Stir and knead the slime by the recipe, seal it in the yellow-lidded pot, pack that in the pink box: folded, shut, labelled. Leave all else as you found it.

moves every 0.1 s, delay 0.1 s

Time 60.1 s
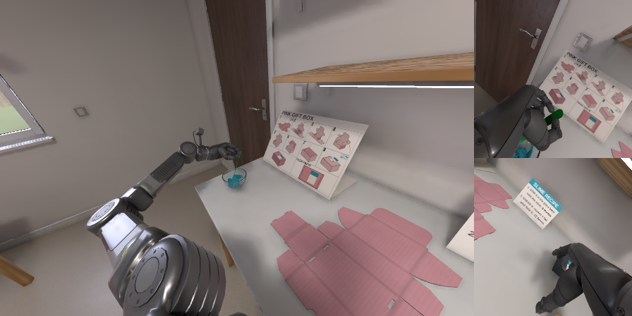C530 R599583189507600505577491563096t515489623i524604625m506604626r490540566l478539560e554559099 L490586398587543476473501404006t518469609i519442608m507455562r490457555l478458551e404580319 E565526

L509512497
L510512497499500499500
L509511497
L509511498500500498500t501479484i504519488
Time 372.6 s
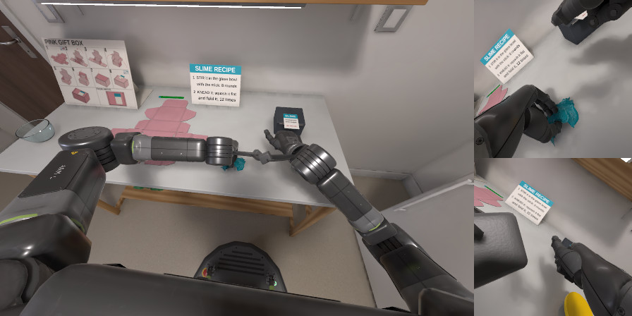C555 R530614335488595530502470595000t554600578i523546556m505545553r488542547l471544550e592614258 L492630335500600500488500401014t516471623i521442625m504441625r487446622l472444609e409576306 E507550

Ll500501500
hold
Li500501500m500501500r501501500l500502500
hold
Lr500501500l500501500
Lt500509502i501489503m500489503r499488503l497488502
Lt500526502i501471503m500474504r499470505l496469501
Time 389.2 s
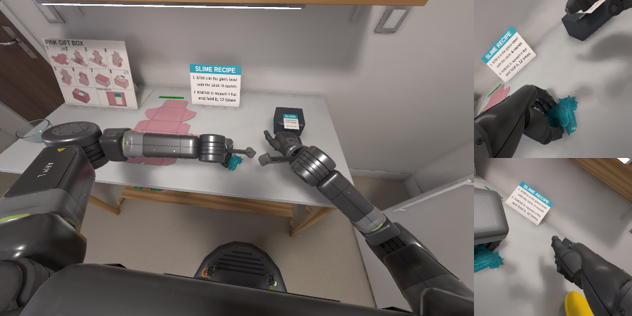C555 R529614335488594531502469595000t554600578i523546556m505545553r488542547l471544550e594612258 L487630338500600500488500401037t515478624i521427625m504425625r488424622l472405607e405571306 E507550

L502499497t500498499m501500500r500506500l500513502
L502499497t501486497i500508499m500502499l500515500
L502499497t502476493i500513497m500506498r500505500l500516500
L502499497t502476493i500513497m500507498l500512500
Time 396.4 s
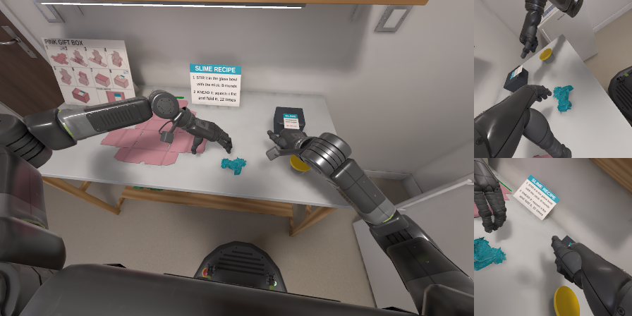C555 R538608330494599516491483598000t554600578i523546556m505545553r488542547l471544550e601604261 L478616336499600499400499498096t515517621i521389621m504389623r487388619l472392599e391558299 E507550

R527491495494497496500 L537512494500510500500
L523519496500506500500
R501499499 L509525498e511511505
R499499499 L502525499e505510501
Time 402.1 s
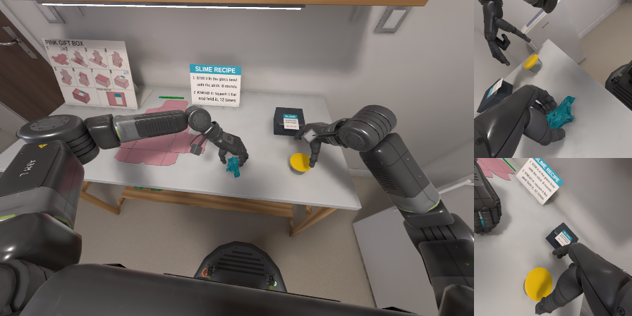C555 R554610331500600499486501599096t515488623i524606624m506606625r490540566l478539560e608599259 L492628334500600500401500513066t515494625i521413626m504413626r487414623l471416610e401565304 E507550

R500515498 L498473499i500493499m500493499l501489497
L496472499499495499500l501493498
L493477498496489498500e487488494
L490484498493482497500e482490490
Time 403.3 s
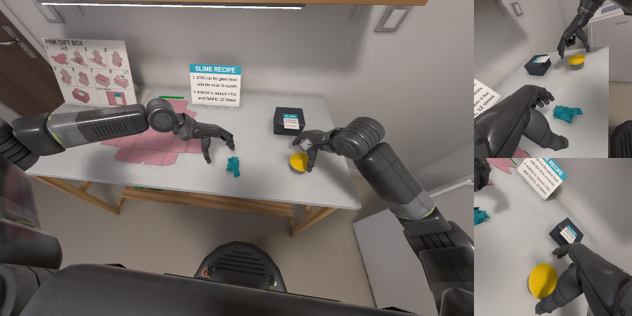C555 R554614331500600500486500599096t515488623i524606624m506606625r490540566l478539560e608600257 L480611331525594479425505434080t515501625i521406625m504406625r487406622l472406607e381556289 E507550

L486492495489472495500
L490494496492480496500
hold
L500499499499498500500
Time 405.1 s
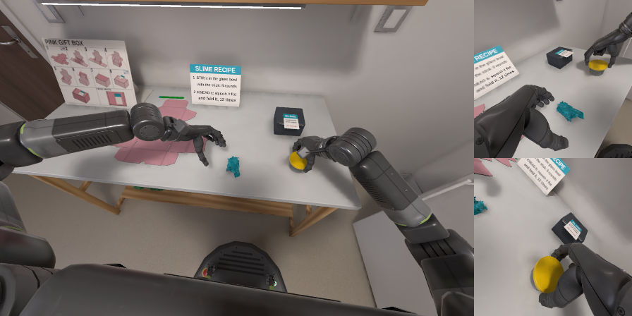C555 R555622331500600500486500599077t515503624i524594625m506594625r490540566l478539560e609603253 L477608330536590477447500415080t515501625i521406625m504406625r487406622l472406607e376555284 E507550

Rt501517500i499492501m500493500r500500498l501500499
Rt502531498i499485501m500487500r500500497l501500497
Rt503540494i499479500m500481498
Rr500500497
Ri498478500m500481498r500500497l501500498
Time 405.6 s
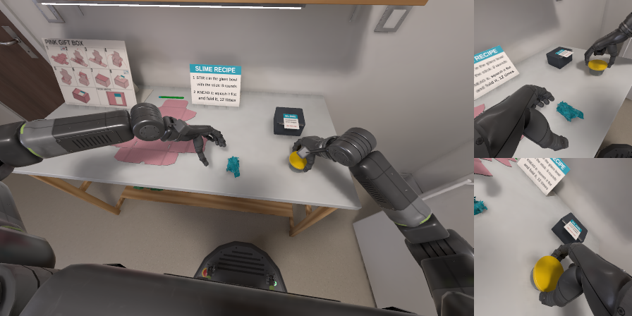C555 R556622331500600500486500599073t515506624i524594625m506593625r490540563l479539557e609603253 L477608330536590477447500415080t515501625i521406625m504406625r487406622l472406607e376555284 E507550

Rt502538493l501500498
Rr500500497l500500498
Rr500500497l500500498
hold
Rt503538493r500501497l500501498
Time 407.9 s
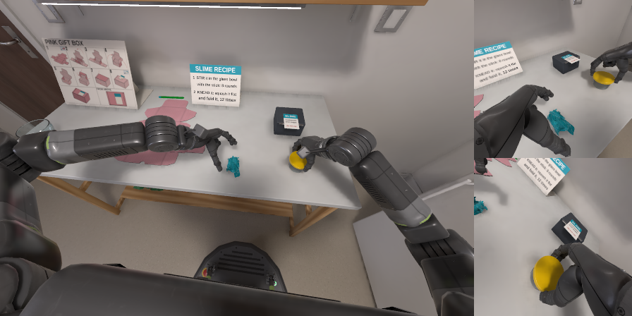C555 R556622331500600500486500599073t514506624i524594625m506594625r490542556l478542551e609603253 L492609328553584487474502404096t515512623i524395624m506395625r490460566l479462560e385569292 E507550

R500499499 L547502492498474487500
L549506494499476487500e556547520
L551509495501479488500e562546515
L552513496502481489500e565545508
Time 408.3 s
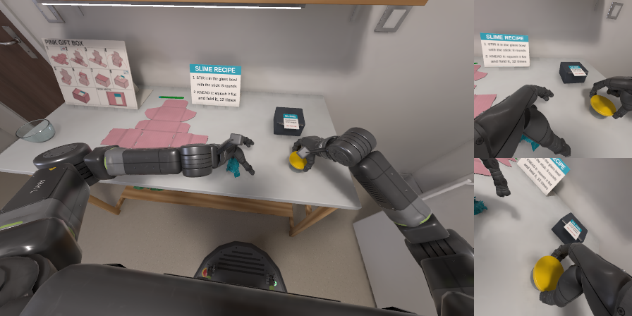C555 R555622331500600500486500599073t514506624i524594625m506594625r490542556l478542551e609603253 L510610326567574504505501400096t515512623i524395624m506395625r490460566l478461560e401583299 E507550

L553516496503482489500e567543500
L552517496503483489500e567539493
L548514496503485490500e561531489
L529508497502490494500
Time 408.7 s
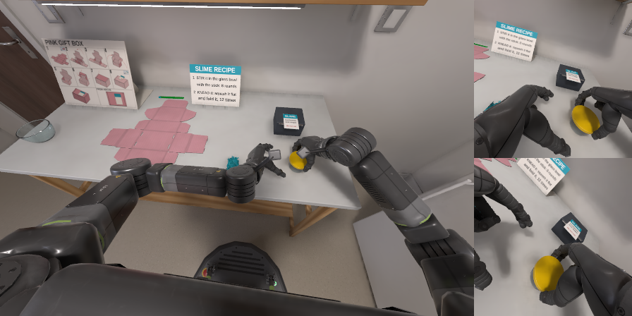C555 R555622331500600500486500599073t515506624i524594625m506594625r490542556l478542551e608603253 L535616325575560527534500406096t515512623i524395624m506395625r490460566l478461560e434603298 E507550

L509502499
hold
hold
hold
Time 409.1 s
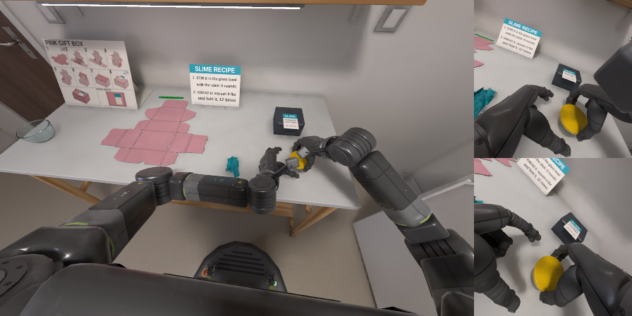C555 R555622331500600500486500599073t514506624i524594625m506594625r490542556l478542551e608603253 L540618325575557532539500408096t515512623i524395624m506395625r490460566l478461560e437605297 E507550

hold
hold
hold
L513513505t500494501i500504501m500501500
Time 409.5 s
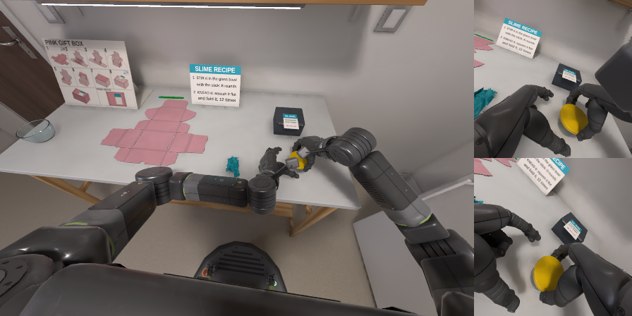C555 R555622331500600500486500599073t514506624i524594625m506594625r490542556l478542551e608603253 L540618325575558532539500408096t515512623i524395624m506395625r490460566l478461560e437605297 E507550

L527527511t500491501i500509501m500505500
L534528514t500491501e529504496
L531518513500500499500t500494500i500506500m500505500e527499499
L519507508t500494500i500506500m500505500
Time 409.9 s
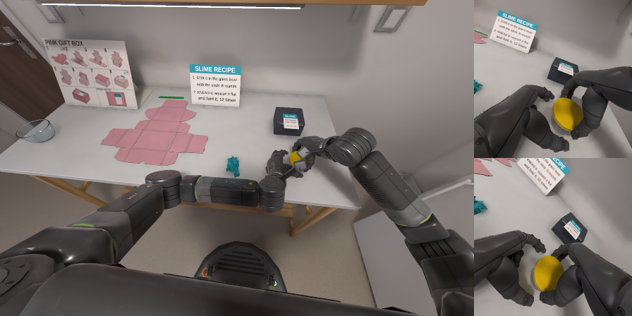C555 R555622331500600500486500599073t514506624i524594625m506594625r490542556l478542551e608603253 L550627330575558532539500408086t515503624i524404625m506399625r490460566l478461560e448606296 E507550

L506502502t500494500i500506500m500505500
Rt505538493i497478500m501481498r500501500 Lt501493500i500506500m500505500
Lt501493500i500506500m500505500
Lt501494500i500506500m500505500
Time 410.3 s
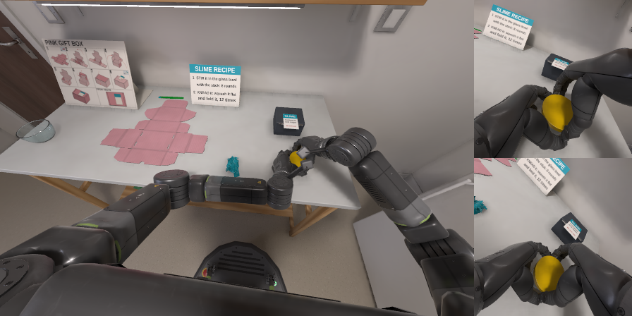C555 R555622331500600500486500599073t513506624i524594625m506594625r490542556l478542551e608603253 L554629331576557532539500408074t514497624i524411625m506405625r490460566l478461560e449606296 E507550

Lt501494500i500506500m500505500
Lt501494500i500506500m500505500
Lt501499500i500501500m500505500
Lm500505500
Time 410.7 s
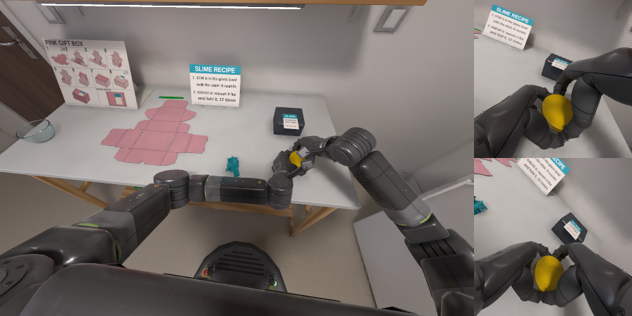C555 R555622331500600500486500599073t514506624i523594625m506594625r490543556l478542551e608603253 L554629331576557532539500408065t514493624i524415625m506411625r490460566l478461560e449606295 E507550

Lm500505500
Lm500505500
Lm500505500
Lt501493501i500503501m500502500
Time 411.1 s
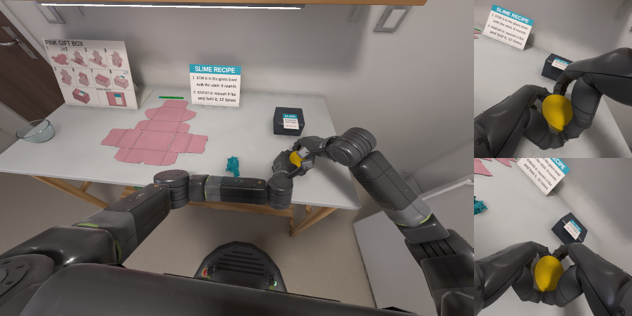C555 R555622331500600500486500599073t514506624i523594625m506594625r490543556l478542551e608603253 L554629332576557532539500408064t514494624i524414625m506417626r490460566l478461560e449606295 E507550

Lt502481500i499509500m500506499r500500497l501500498
Lt503471497i499514499m500511497
Lt503468495i499516498m500514496r500500497l501500497
Lm500514497r500500497
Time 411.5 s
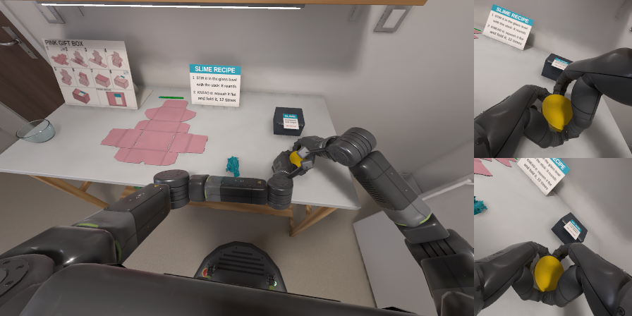C555 R555622331500600500486500599073t514506624i523594625m506594625r490543556l478542551e608603253 L554629331576557532539500408060t514491624i524416625m506417625r490460563l479461557e449606296 E507550

Lr500500497l501500498
Lr500500497l501500498
Rt506538493 Lr500500497l500500498
hold
Lr500499497l500500498
hold
R499496499
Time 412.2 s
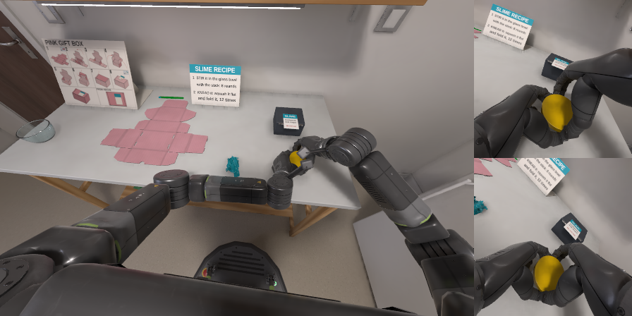C555 R555622331500600500485500599073t515506624i523594625m506594625r490543556l478542551e608603253 L554629331576557532539500408059t513491624i524416625m506417625r490460559l479460553e449606296 E507550

R499492499 Lt504470495r500499498l500499498
R499490499
R498489499
R498488500 Lr500498499l500499499
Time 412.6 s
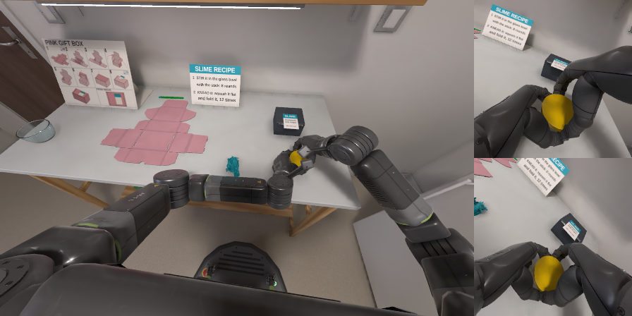C555 R555620331500600500486500599073t516506625i523594625m506593625r490543556l478542551e608602254 L554628331576557532539500408059t515491625i524416625m506418625r490459556l478460551e449606296 E507550

R501487499
R514476496t501538493i498477500
R528466492
R540466489
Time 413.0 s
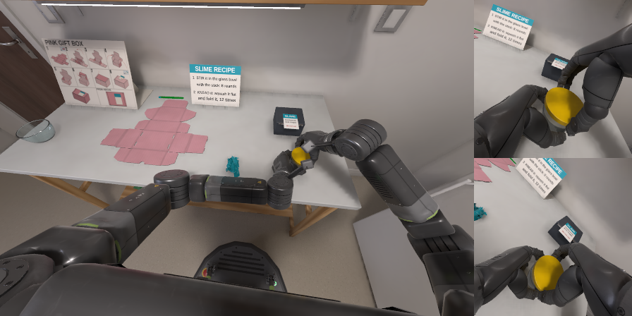C555 R557614330500600500486500599073t518506625i523594625m506593625r490543556l478542551e610600255 L554629331576557532539500408059t515491625i524416625m506418625r490457556l478459551e449606295 E507550

R546472487t500538493
R549476486
R550477486 Lt501470495
R550478486
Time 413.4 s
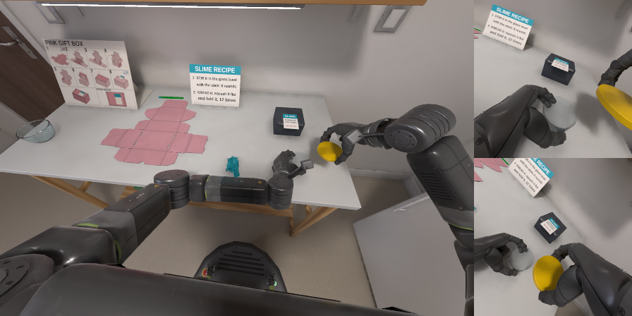C555 R578601325500600500486500599073t516506625i523594625m506593625r490543556l478542551e623587242 L554629331576557532539500408059t515491625i524416625m506418625r490457556l478459551e449606296 E507550

R546479487
R528486492
R510493497
R500498500
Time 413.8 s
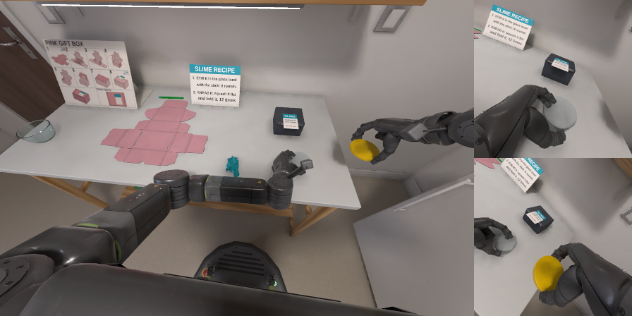C554 R594594321500600500486500599073t515506624i523594625m506593625r490543556l478542551e628580234 L553629332576557532539500408059t514491624i524416625m506417625r490457556l478459551e449607296 E507550

hold
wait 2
Lt500484499i499508500m500507499
Lt500499500i500501500m500501500
Rt501538493i499478500 Lt500501500i500499500m500499500
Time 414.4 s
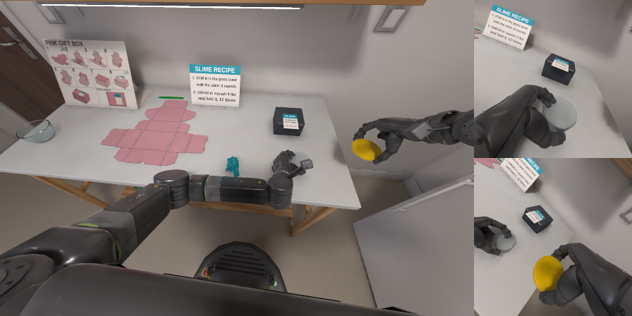C555 R594594321500600500486500599073t515506624i523594625m506593625r490543556l478542551e628580234 L553629332576557532539500408060t514491625i524415625m506417625r490457556l478459551e449606296 E507550

Lt500501500i500498500m500498500
Lt500501500i500498500m500498500
Lt500502500i500497500m500497500
Lt501507500i500492500m500492500r500501504l500500502
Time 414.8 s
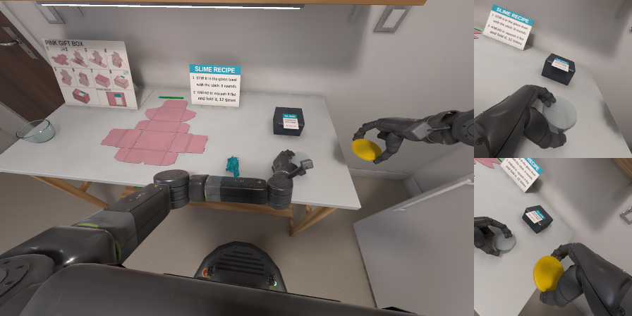C555 R594594321500600500486500599073t514506624i525593625m506593625r490543556l478542551e628580234 L553629332576557532539500408066t514494624i524413625m506415625r490457556l478459551e449606296 E507550

Lt501511500i500488500m500487500l500501503
Lt501515499i500487500m500483500r500502507l501502506
Lt501512499i499491500m500486500l501501503
Li499495500r499500504
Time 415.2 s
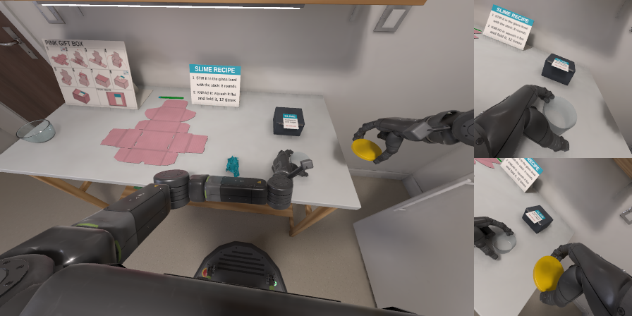C555 R594594321500600500486500599073t514506624i525593625m506593625r490543556l478542551e628580234 L553629332576557532539500408096t515509624i524397625m506397626r490459562l479460556e449606296 E507550

Lt500503499i500497499r500500502l500500502
Lr500500502
Rt504538493i497478500
Lr500500502l500500502
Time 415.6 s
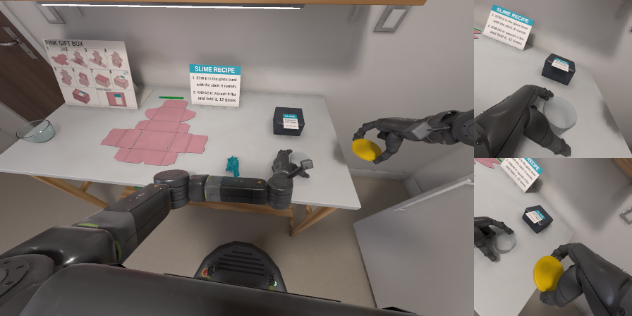C555 R594594321500600500486500599073t514506624i525593625m506593625r490543556l478542551e628580234 L553629332576557532539500408096t515512623i524395624m506394626r490459565l478460557e449606296 E507550

Lr500501501
hold
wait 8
Rt505538493
L494495497
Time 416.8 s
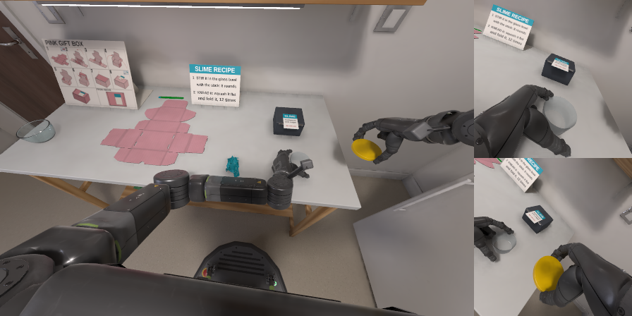C555 R594594321500600500486500599073t515506624i524593625m506593625r490543556l478542551e628580234 L553629332576557532539500408096t515512623i524395624m506394626r490460566l478460559e449606296 E507550

L484488493
L476483491
L473482492e478496504
L469482495499503506500e475489510
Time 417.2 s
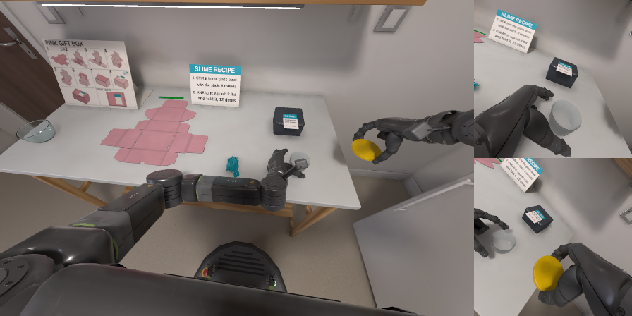C555 R594594321500600500486500599073t517506624i524594625m506593625r490543556l478542551e628580234 L545623329576557532539500408096t515512623i524395624m506394626r490460566l478460559e442606296 E507550

L461481499497507516500e471477518
Rt501538493 L455482503496510524500e469467522
L452483505495511527500e470461521
L452484506494511528500e472461518
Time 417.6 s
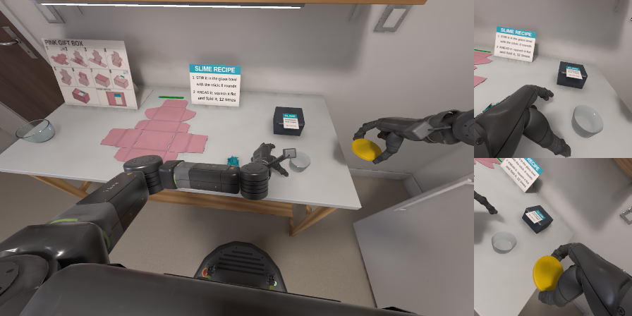C555 R594594321500600500486500599073t516506624i524594625m506593625r490543556l478542551e628580234 L527617329559578521527505404096t515512623i524395624m506394625r490460566l478460559e429594304 E507550

L452484506494511528500e474461515
L452484506494511528500e476461512
L452485505495512528500e478462509
L455489505495511527500e482466506
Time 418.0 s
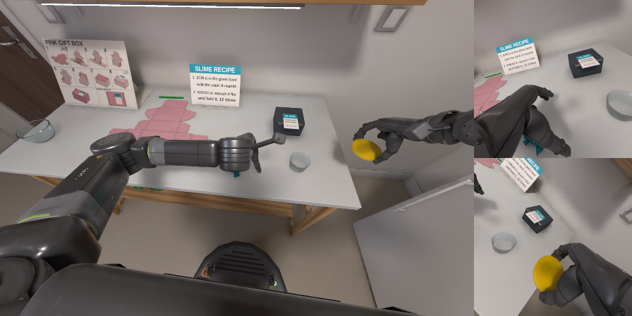C555 R594594321500600500486500599073t515506624i524594625m506593625r490543556l478542551e628580234 L507612331526596507510505401096t515512623i524395624m506394625r490460566l478460559e418578309 E507550

L459497505495510525500
L470512504496507519500
L482532502498504510500
L493534500
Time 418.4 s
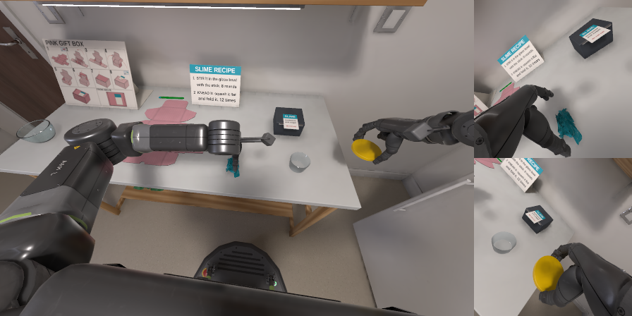C554 R594594321500600500486500599073t515506624i524594625m506593625r490543556l478542551e628580234 L493617332500600500498500400096t515512623i524395624m506394625r490460566l478460559e413574309 E507550

L497520499
hold
hold
L500499499
hold
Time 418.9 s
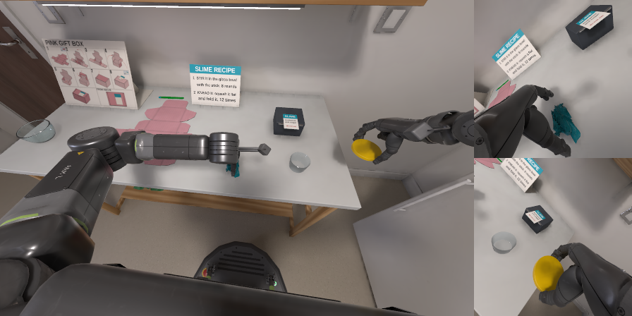C555 R594594321500600500486500599073t515506624i524594625m506593625r490543556l478542551e628580234 L493622332500600500498500400096t515512623i524395624m506394625r490460566l478460559e413577308 E507550

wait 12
Rt501538493
hold
hold
hold
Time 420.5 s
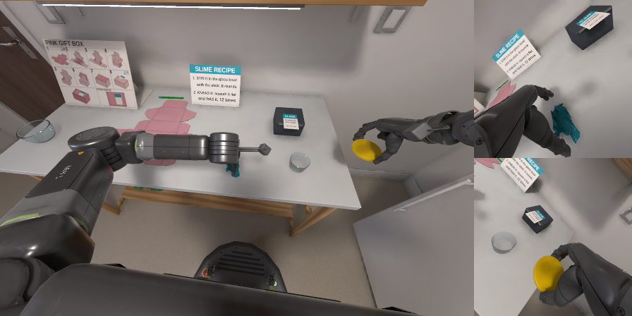C555 R594594321500600500486500599073t514506624i524594625m506593625r490543556l478542551e628580234 L493622332500600500498500400096t515512623i524395624m506394625r490460566l478460559e413577307 E507550

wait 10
Rt504538493
hold
hold
L499501499t500497501i500501501
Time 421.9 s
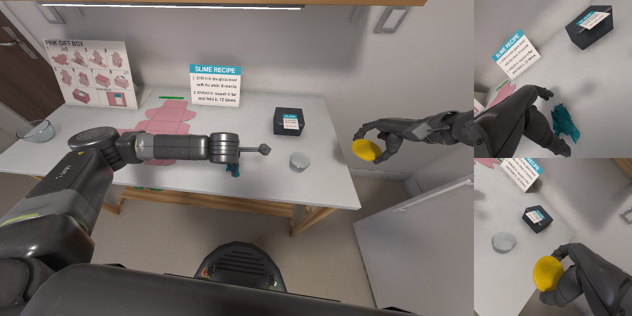C555 R594594321500600500486500599073t515506624i524593625m506593625r490543556l478542551e628580234 L493622332500600500498500400096t515512623i524395624m506394625r490460566l478460559e413577307 E507550

L499507499t500489502i500509501m500506500
L499515499t500483501i500515501m500511500e501505499
L500519499i500512500m500511500e501506499
L500518499499499500500t500490500i500510500m500512500
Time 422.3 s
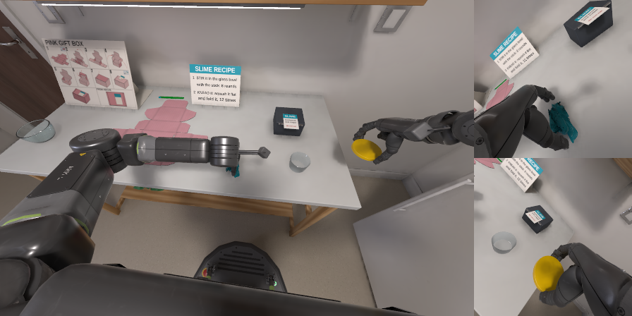C555 R594594321500600500486500599073t515506624i524593625m506593625r490543556l478542551e628580234 L493627332500600500498500400076t515497624i524408625m506404625r490460566l478460559e413578307 E507550

L500511499t500490500i500511500m500512500
L499504499500500500500t500486500i500512500m500512500
Lt500487500i500511500m500512500
Lt500489500i500512500m500512500
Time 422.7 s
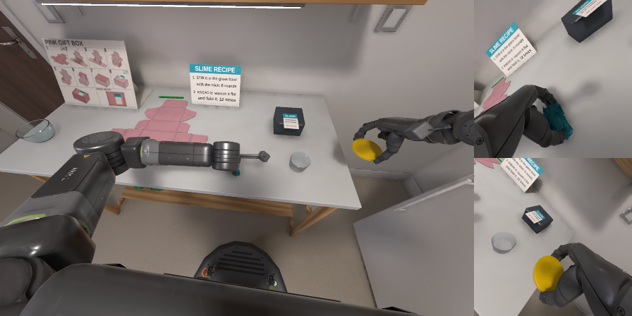C555 R594594321500600500486500599073t515506624i524593625m506593625r490543556l478542551e628580234 L493630332500600500499500400055t515487624i524419626m506415625r490460566l478460559e413580307 E507550

Lt500491500i500512500m500512500
Lt500491500i500513500m500512500
Lt500490500i500513500m500513500
Lt500489499i499507499m500513499
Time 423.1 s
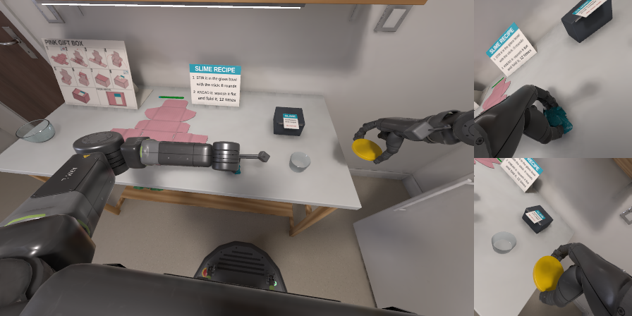C555 R594594321500600500486500599073t515506624i524593625m506593625r490543556l478542551e628580234 L493630332500600500499500400034t515479625i524432626m506428626r490460566l478460559e413580307 E507550

Lt500492499i499506499m500507499
Lt500493499m500506499
Lt501494498i500504499
Lt502483495i499509497m500508496r500499498l501500499
Lt503473491i498514495m499513494r500500497l501500497
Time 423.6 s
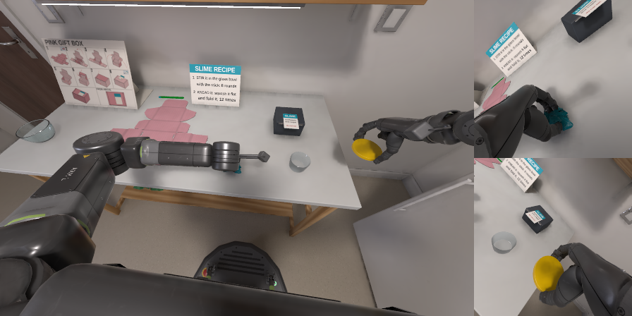C555 R594594321500600500486500599073t515506624i524593625m506593625r490543556l478542551e628580234 L493630332500600500499500400019t515472624i524438625m506437626r490460566l478460559e413580307 E507550

Lt503473490i498514495m499513494
Lr500500497
Lt502483493i498510497m500508497r500500497l500500498
Lt502486495l501499498
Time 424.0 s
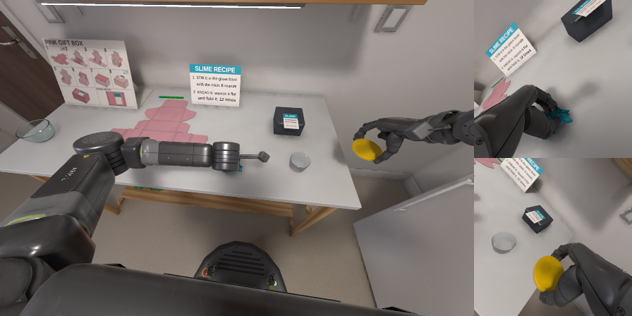C555 R594594321500600500486500599073t515506624i524593625m506593625r490543556l478542551e628580234 L493631332500600500499500400001t516460621i524444624m505444623r490460562l479460556e413580306 E507550

Lt501489496i498508498m500506498r500500497l501499498
Lt501492498i499507498m500505499l500499498
Lt500496499i499505499m500503500r500499497l500500498
Lt500498500i500504499m500502500l500500498
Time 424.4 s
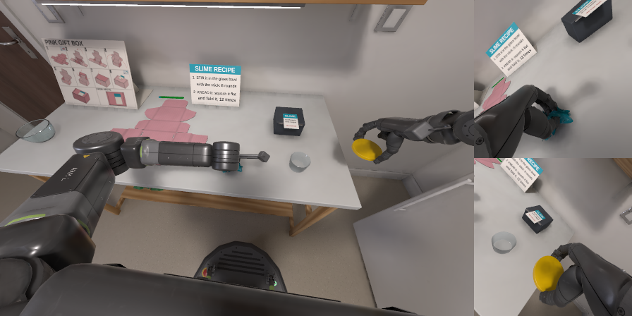C555 R594594321500600500486500599073t515506624i524593625m506593625r490543556l478542551e628580234 L493630332500600500499500400002t516461622i523444625m506444624r491460559l479459553e413580307 E507550

Lt500499500i500503500l500499498
Lt500500501i500502500m500501500r499498499l500499500
Lt500500501r499499501l500500501
Lt500500501r499500503l500501503
Lr500501504l500501503
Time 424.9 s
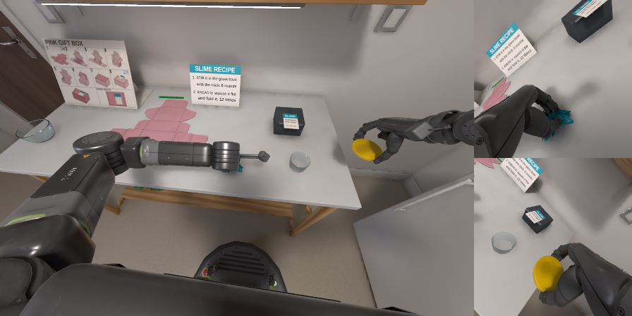C555 R594594321500600500486500599073t515506624i524593625m506593625r490543556l478542551e628580234 L493630332500600500499500400005t515464624i524444626m506444625r490458558l478459553e413580307 E507550

Ll501501503
Lr500500503l501501503
Lt500499500m501501500
Lr500500502
Ll500500501
Lr500501501
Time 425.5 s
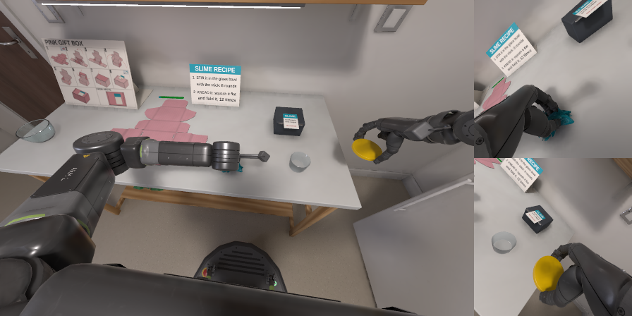C555 R594594321500600500486500599073t515506624i524593625m506593625r490543556l478542551e628580234 L493630332500600500499500400006t515465625i524445625m507444625r490459563l479461557e413580307 E507550

L499499499r500501501l500500501
L499493499
L499487500r500500501
L499482500i500502500
L499479499
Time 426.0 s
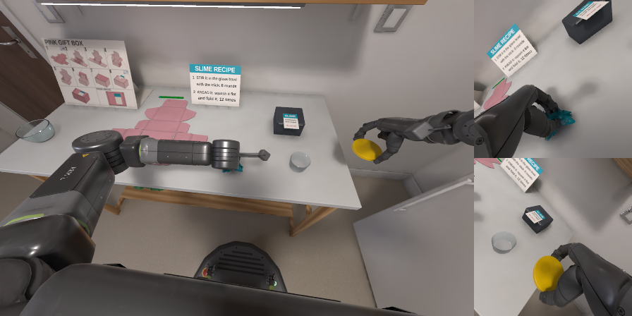C555 R594594321500600500486500599073t515506624i524593625m506593625r490543556l478542551e628580234 L493627332500600500499500400006t514466625i524445625m507444625r490460564l478461558e413578307 E507550

L499471499m500502500
L500463500i499502499e503481507
L507463500500502500500e508480509
L516470500500505500500i500502499e515484509
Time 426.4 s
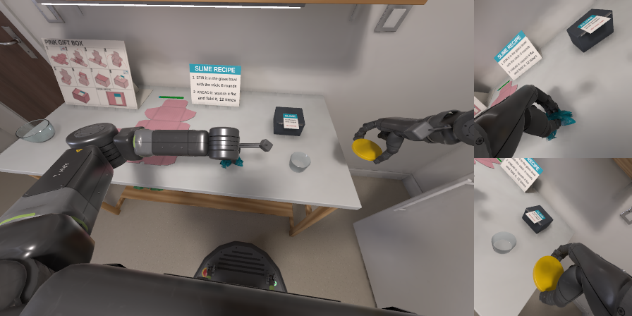C555 R594594321500600500486500599073t515506624i524593625m506593625r490543556l478542551e628580234 L493614332500600500498500400006t514466625i524445626m507444626r490460565l478461558e414572310 E507550

L530482500500509500500e525491510
L543491500500513500500i500502500e533495510
Rt504538493i498477500m500481498 L551498500500515500500e539498509
L553498500500516499500e539498507
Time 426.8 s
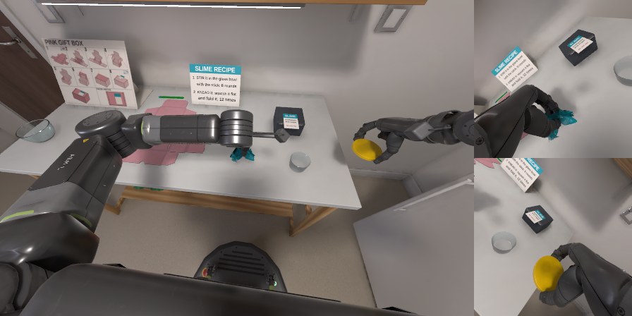C555 R594594321500600500486500599073t515506624i524593625m506593625r490543556l478542551e628580234 L508608332499600500484500401006t514466625i524446626m507445626r490460565l478461558e427569314 E507550

L553500500500516499500t501497499e540498505
L553499500500516499500i499502499m499502499
L552499500501516499500
L552499500501516499500
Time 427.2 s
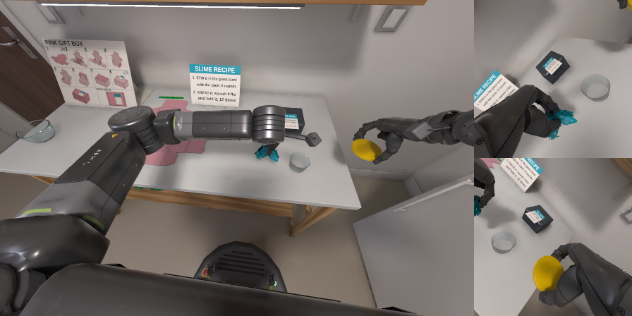C555 R594594321500600500486500599073t516506624i524593625m506593625r490543556l478542551e628580234 L530608333499600499462499408005t515466625i524446626m506445626r490460565l478461558e444568315 E507550

L553500500501516499500
L550502500500515499500e539489497
L534511499500511499500e527487498
L517519500
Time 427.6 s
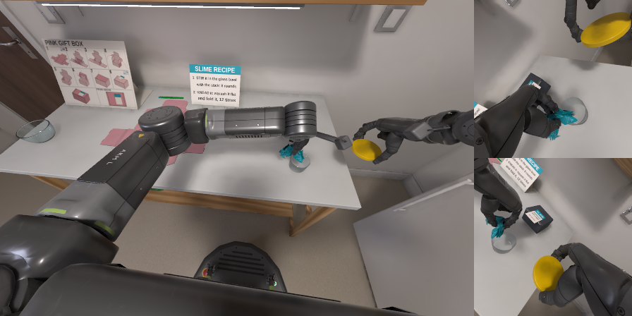C555 R594594321500600500486500599073t516506624i524593625m506593625r490543556l478542551e628580234 L552609333499600499442499418005t515466625i524446626m506445625r490460565l478461558e458564314 E507550

L505516500501502499500
hold
hold
hold
